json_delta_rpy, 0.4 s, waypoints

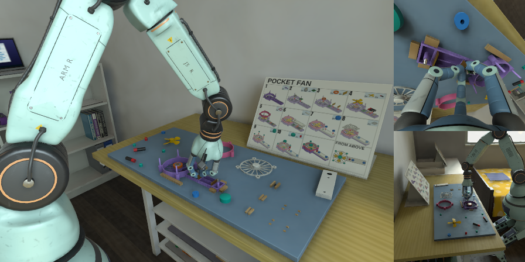R 362 -58 38, 3 28 -96, 0 96 28, 9, tips 0 3 141, 11 13 147, -12 13 148. Base. Camera -111 -498 441, 67 64 -37, 67 -74 -6

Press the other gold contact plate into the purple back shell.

{"arm": {"position": {"x": -1.1, "y": 7.1, "z": 4.0}, "rotation": {"roll": -7.1, "pitch": 0.9, "yaw": -0.1}, "grip": 0.09, "thumb": {"thumb_x": 0.0, "thumb_y": -5.0, "thumb_z": 0.3}, "index": {"index_x": 4.1, "index_y": 2.7, "index_z": -0.6}, "middle": {"middle_x": -4.1, "middle_y": 2.6, "middle_z": -0.7}}, "base": {"forward": 0.3, "left": 0.2, "turn_left": 0.0}}
